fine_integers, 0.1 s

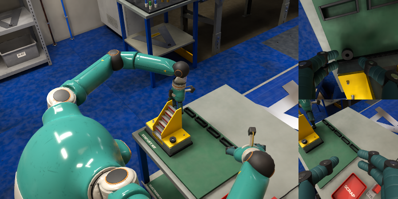R 470 -305 257, 49 59 -64, 77 -64 1, 34, tips 0 -26 145, 12 25 146, -12 26 146. L 520 140 70, -13 3 -99, -26 -97 0, 36, tips 0 27 145, 12 -26 147, -12 -26 146. Base. Camera -90 -722 1038, 37 67 -64, 84 -54 -8
47037,-30540,25743,-23155,-10914,-10916,3420,0,-2613,14495,1152,2483,14638,-1151,2551,14609,51979,13967,6952,-30905,4110,2142,3567,0,2706,14533,1151,-2562,14662,-1152,-2580,14639,0,0,0

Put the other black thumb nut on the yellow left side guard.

47022,-30503,25708,-23164,-10924,-10905,3425,0,-2543,14498,1152,2522,14660,-1152,2572,14612,51870,13976,6253,-30799,4226,2289,3283,0,2506,14533,1151,-2362,14662,-1152,-2380,14639,5,11,3
